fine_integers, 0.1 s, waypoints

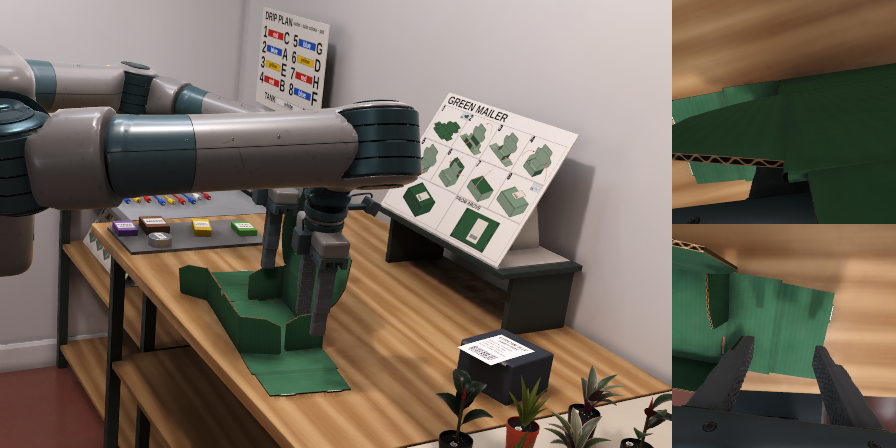R 567 -114 113, 2 9 -100, -14 -99 -9, 64. L 649 216 84, -4 0 -100, -14 -99 0, 0. Base. Camera -158 -1354 721, 50 82 -29, 87 -49 11
56736,-11373,11317,-30408,2218,-181,6381,64853,21592,8386,-31310,2241,591,0,0,0,0

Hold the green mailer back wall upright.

56789,-13882,7692,-30546,2210,-87,6381,64944,21719,6135,-31301,2299,789,7,18,6,0
